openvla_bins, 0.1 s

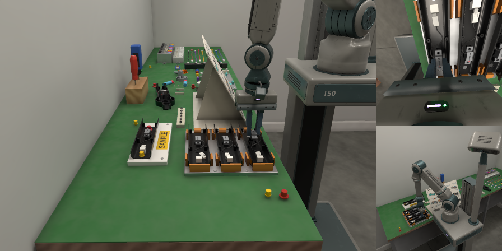R 194 16 922, 1 92 40, -100 1 1, 15. Base. Camera 446, -1 -91 -40

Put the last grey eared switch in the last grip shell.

128 131 130 128 128 128 0 128 128 128
